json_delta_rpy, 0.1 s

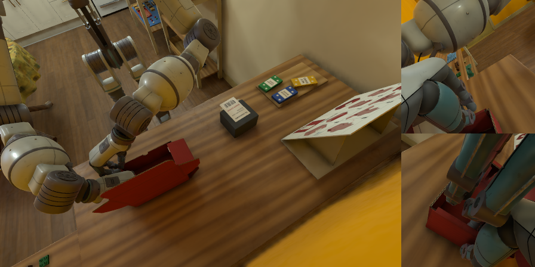R 636 -179 29, -1 -16 -99, 6 98 -16, 4, tips 22 47 151, 29 71 153, 6 71 152. L 573 -160 122, 1 -14 -99, -1 99 -14, 0, tips 20 -49 152, 30 -64 154, 6 -63 154. Base. Camera 952 35 688, -49 18 -85, 50 86 -11

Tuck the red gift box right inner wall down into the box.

{"right": {"grip": 0.00}, "left": {"position": {"x": 1.1, "y": -1.1, "z": -5.9}, "thumb": {"thumb_x": 1.6, "thumb_y": -13.3, "thumb_z": -4.5}, "index": {"index_x": 0.1, "index_y": 8.3, "index_z": -3.8}, "middle": {"middle_x": 0.5, "middle_y": 4.6, "middle_z": -2.1}}}
